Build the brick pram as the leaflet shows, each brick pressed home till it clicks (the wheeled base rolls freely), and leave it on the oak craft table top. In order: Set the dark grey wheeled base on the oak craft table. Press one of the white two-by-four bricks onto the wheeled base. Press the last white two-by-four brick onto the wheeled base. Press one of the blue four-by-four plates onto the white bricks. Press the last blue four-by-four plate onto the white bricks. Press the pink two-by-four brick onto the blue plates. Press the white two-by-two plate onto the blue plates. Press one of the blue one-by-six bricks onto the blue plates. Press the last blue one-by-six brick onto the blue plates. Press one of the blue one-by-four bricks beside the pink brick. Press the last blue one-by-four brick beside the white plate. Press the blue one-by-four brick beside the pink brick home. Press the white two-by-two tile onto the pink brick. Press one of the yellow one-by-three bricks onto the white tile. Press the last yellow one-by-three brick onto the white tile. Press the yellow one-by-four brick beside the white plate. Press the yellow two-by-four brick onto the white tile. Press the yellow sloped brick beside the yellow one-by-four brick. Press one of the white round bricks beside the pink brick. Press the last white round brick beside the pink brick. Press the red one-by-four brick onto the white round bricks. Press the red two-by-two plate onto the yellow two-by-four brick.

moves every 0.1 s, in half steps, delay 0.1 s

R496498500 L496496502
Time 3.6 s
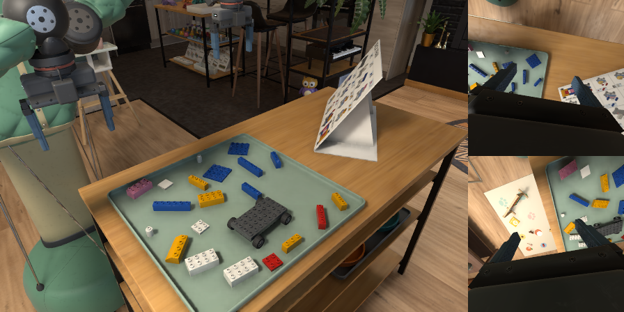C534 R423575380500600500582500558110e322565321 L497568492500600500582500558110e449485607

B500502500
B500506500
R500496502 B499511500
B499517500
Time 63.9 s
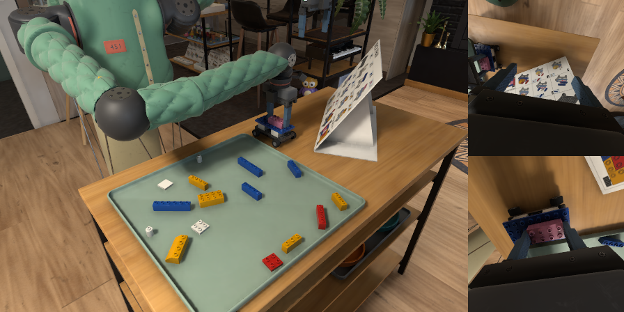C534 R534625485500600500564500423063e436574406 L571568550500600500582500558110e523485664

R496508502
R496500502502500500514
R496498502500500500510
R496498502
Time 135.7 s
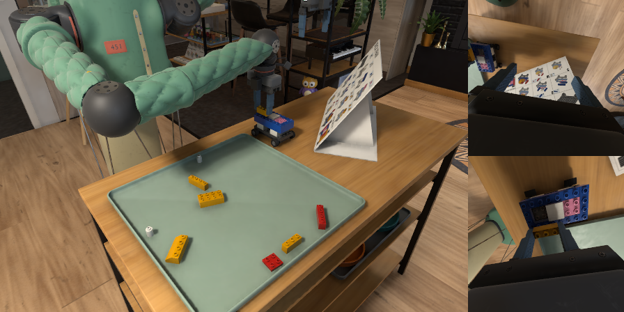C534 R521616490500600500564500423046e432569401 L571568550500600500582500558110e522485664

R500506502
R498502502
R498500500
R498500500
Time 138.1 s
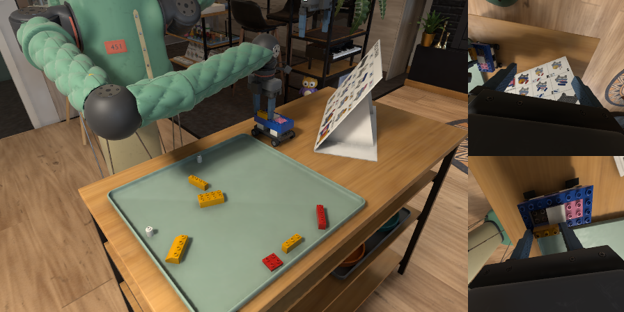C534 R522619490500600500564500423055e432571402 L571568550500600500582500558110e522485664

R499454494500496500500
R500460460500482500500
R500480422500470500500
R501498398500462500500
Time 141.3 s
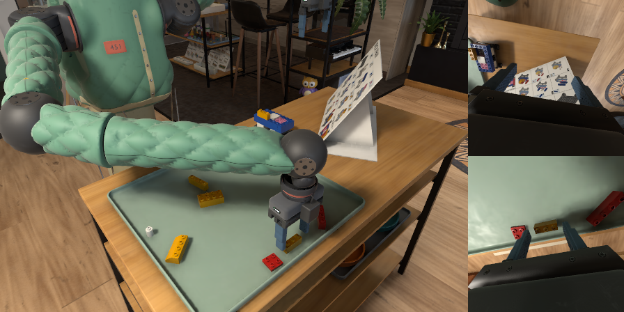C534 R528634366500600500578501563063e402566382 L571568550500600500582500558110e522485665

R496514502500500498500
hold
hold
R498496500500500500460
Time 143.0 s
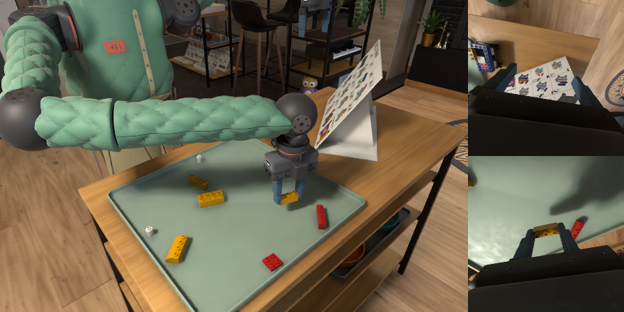C534 R529625393500600500594500534046e402563382 L571568550500600500582500558110e522485665

R499478606502536500500
R499478606502534500500
R500478609500534500500
R500478611500536500500
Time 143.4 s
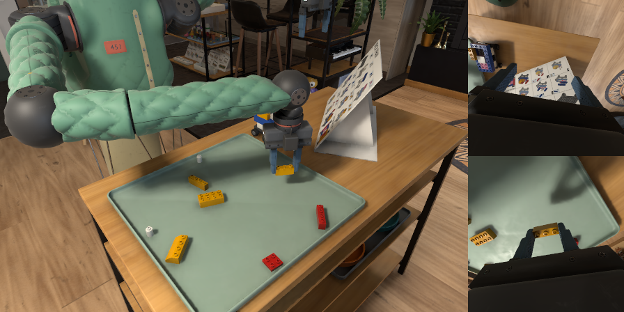C534 R529621416500600500600500508046e406563384 L571568550500600500582500558110e522485665

R501480607500536500500e542512525
R501478607502536500500
R499478604502536500500
R500476609500536500500
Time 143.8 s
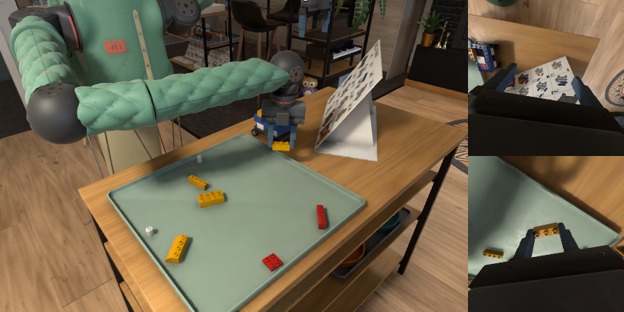C534 R530617439500600500598500481046e414564388 L571568550500600500582500558110e522485664

R501480607500534500500
R500478609500534500500
R499480604500536500500
R500480609500536498500
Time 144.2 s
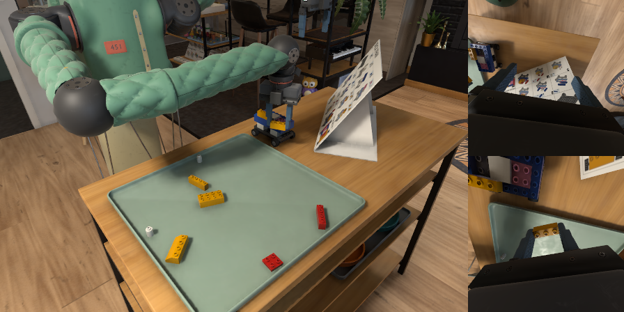C534 R530613462500600500590500457046e424563394 L571568550500600500582500558110e522485664

R501482607500534498500
R499486606502534500500
R500492599502534500500
R499504582500528500500
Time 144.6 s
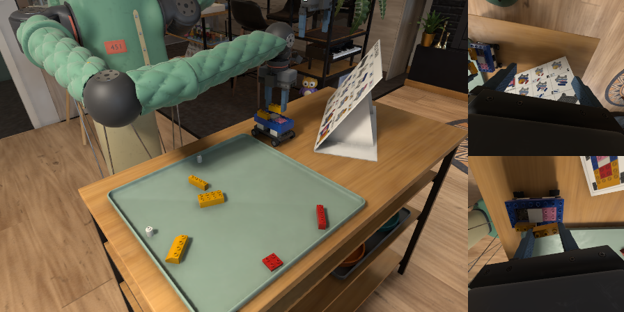C534 R531610485500600500576500435046e435563403 L571568550500600500582500558110e522485664

R498516560500520500500
R497522528500512500500
R497522510
R498514500
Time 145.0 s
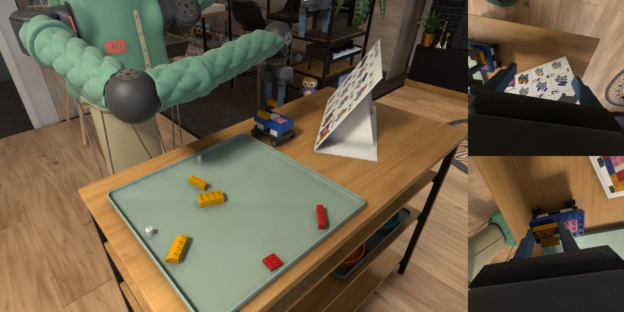C534 R531613498500600500564500423046e441566409 L571568550500600500582500558110e522485664

hold
hold
hold
R496504500500498498500
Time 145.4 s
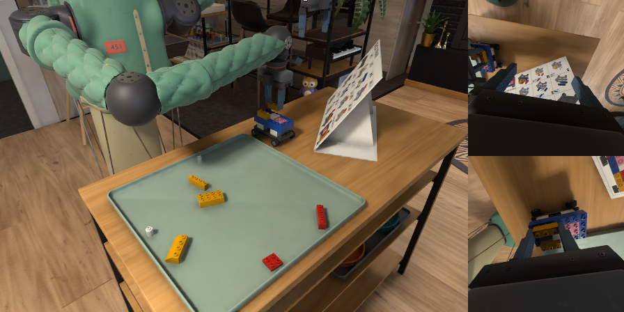C534 R531615498500600500564500423046e441567410 L571568550500600500582500558110e522485664

R494512499
R494512497
Re503516506
R496502500
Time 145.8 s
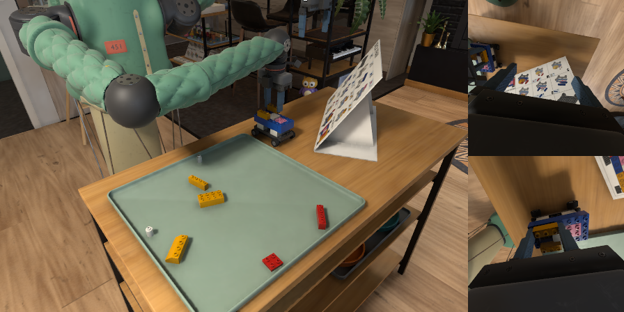C534 R531617498500600500565500424046e441568409 L571568550500600500582500558110e522485664

R496502502
hold
R496500500
R498502500
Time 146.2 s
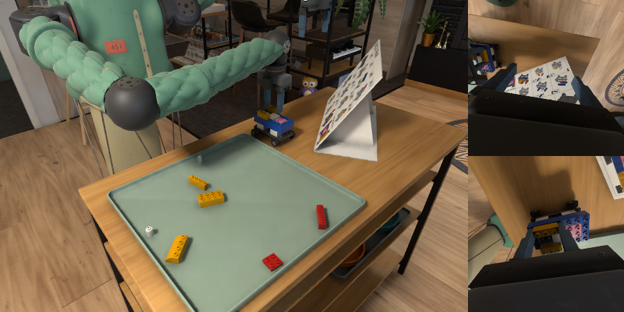C534 R531618498500600500565500424046e440569409 L571568550500600500582500558110e522485664

R498502502
R498508502
R498512500
R498514500
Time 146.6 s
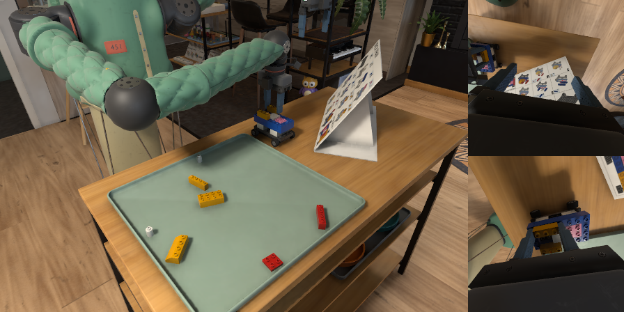C534 R531619498500600500565500424046e440570409 L571568550500600500582500558110e522485664

R496516500
R496516502
hold
hold
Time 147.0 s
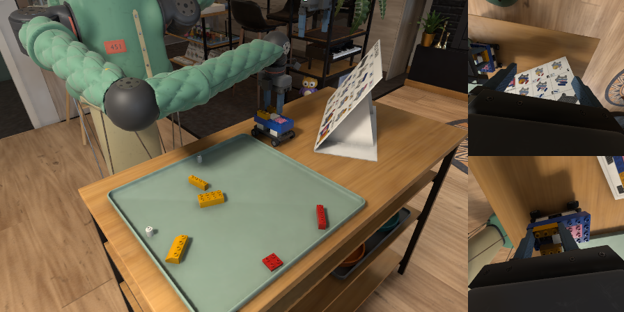C534 R531619498501600500565500424047e440570409 L570568550500600500582500558110e523485664

hold
hold
hold
R496506500
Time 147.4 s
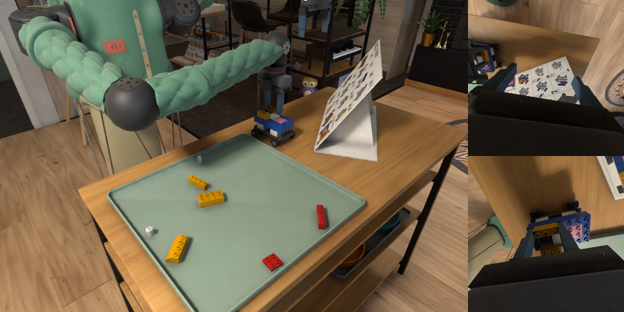C534 R531619498501600500565500424046e440570409 L571568550500600500582500558110e523486664

R496498500500500502514
R498496500500500502509
hold
hold
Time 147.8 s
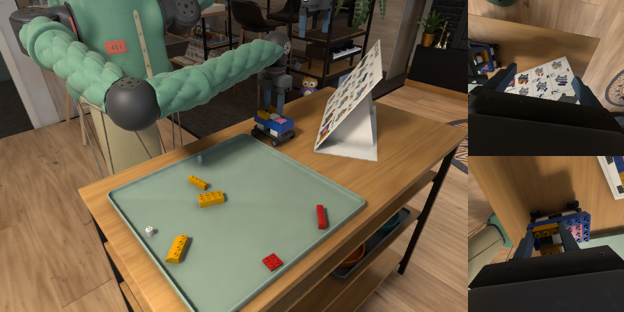C534 R531619497500600500565500424058e441570409 L571568550500600500582500558110e522486664

R494492501
R496474502
R494456495
R475456471500498498500
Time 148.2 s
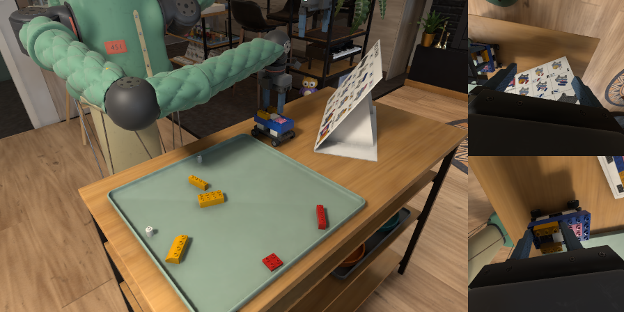C534 R530617497500600500565500424055e441569409 L571568550500600500582500558110e522485664

R452470443500494500506
R436492421500494500500
R432508416500494500507
R431516416500494500500
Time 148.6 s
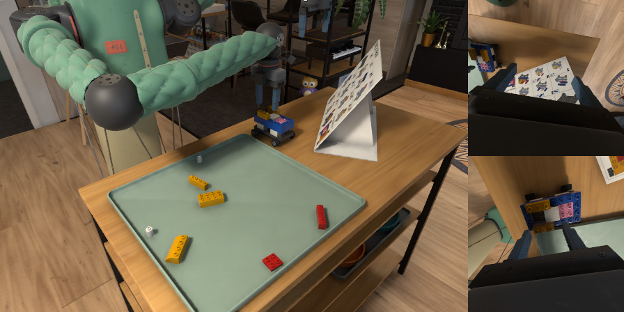C534 R523611487500600500567500426062e431565400 L571568550500600500582500558110e522485664

R434516421500494500507
R434518421500496502500
R432518418500496502506
R432518416500494500500
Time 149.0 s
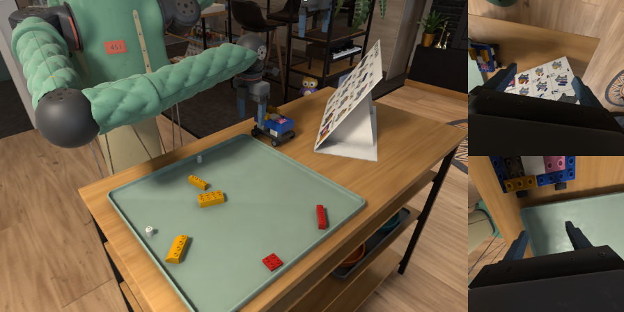C534 R509615469500600500570500428074e413567388 L571568550500600500582500558110e522485664

R432516416500494500500
R432516420500494500500
R431516416500494500500
R432516418500494500500
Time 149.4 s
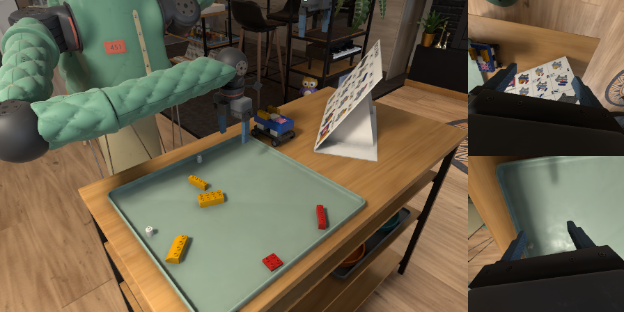C534 R495620452501600500573500432080e392569378 L571568550500600500582500558110e522485664

R432516418500494502500
R436518421
R440518425500496500500
R448516438500496500500
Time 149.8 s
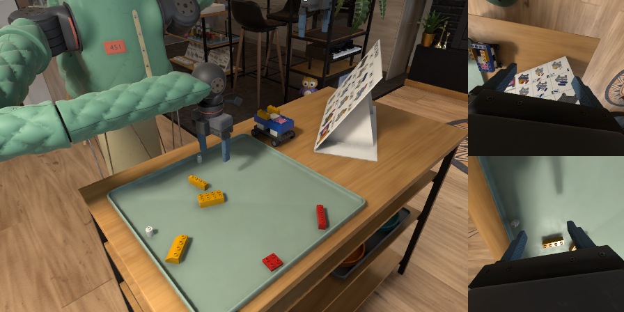C534 R481624434500600500576500434080e371570372 L571568550500600500582500558110e522486665

R457516451498496500500
R473516469
R484514482500498500500
R491506491
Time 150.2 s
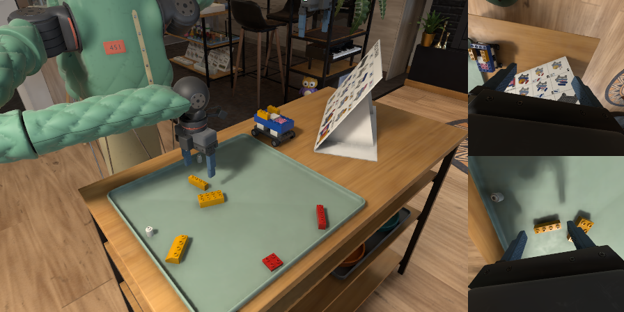C534 R472628423500600500577500437080e358571371 L571568550500600500582500558110e522486665

hold
hold
hold
R498518500
R498538500
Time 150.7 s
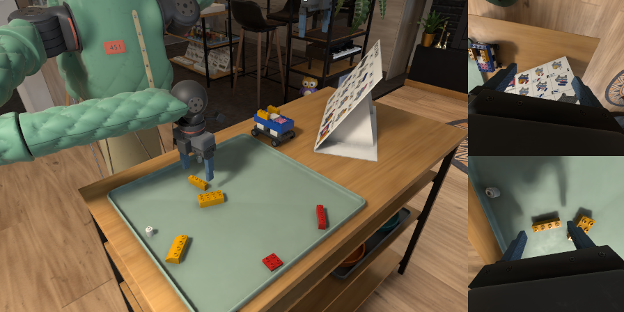C534 R471629422500600500578500437080e356571370 L571568550500600500582500558110e522486664

R498540502
R498526500
R498514500
hold
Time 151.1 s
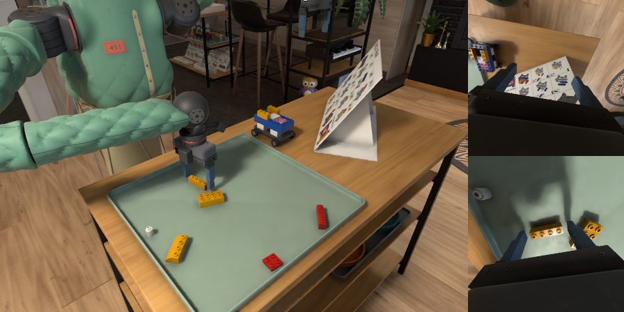C534 R472636422500600500578500437080e356575371 L571568550500600500582500558110e522486664

hold
R498496502500500500460
R498498502500500500460
R498498502500500500460
R496498500
hold
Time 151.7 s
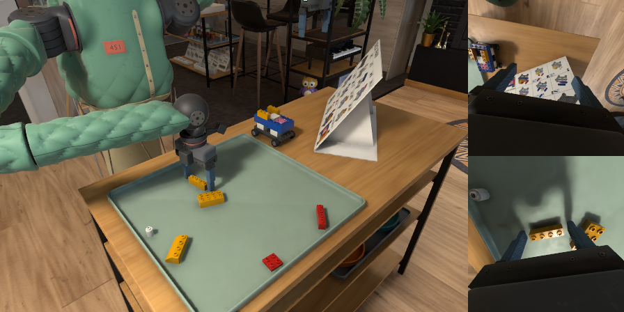C534 R472637422500600500578500437080e356575371 L571568550500600500582500558110e522486664

hold
hold
R498498502500500500460
R498494502500500500490
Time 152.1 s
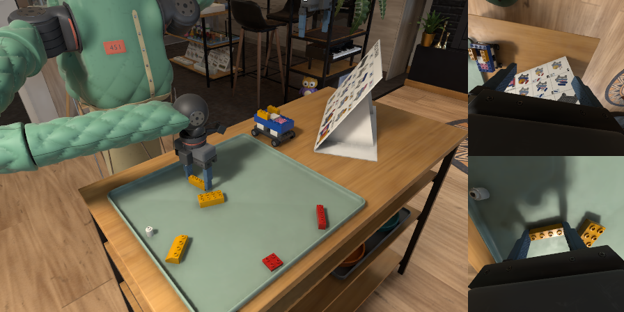C534 R471637422500600500578500437063e356575371 L571568550500600500582500558110e522486664

R501476506500496500490
R507458513500490500490
R520452534500478500500
R532456556500468500500
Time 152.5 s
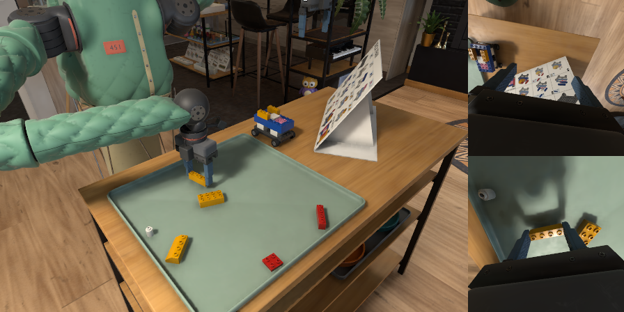C534 R472633423500600500580500440062e358573371 L571568550500600500582500558110e522486664

R541462571500464500500
R544470573500464500500
R544474575500464498500
R542474573500464498500
